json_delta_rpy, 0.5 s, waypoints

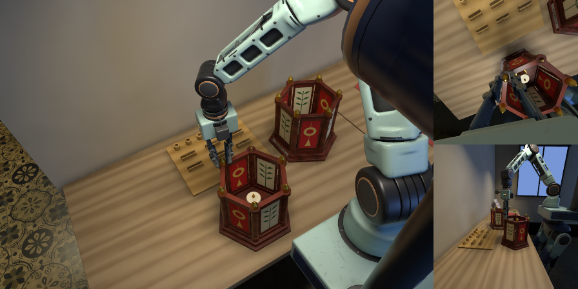R 422 163 244, 0 0 -100, -18 -98 0, 25. Base. Camera -132 400 984, 61 -25 -75, -48 -87 -10

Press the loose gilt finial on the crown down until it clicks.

{"arm": {"position": {"x": 0.1, "y": 0.2, "z": 12.8}}, "base": {"forward": 0.0, "left": -0.1, "turn_left": 0.0}}
